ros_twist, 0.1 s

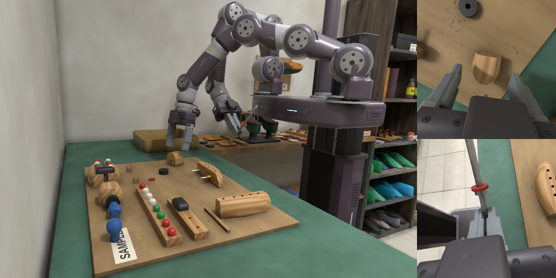R 269 -68 141, -6 72 -69, 100 7 -2, 7. L 457 -170 83, 19 8 -98, 38 -93 0, 74. Base. Camera 778 733 298, -43 -88 -19, -90 44 3

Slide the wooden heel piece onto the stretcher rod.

right_twist: {linear: {x: 0.000, y: 0.000, z: 0.000}, angular: {x: 0.00, y: 0.00, z: 0.00}}
right_gripper: {position: 0.000}
left_twist: {linear: {x: 0.006, y: 0.012, z: -0.090}, angular: {x: 0.00, y: 0.00, z: 0.00}}
left_gripper: {position: 0.074}
cmd_vel: {linear: {x: 0.000, y: 0.000}, angular: {z: 0.00}}
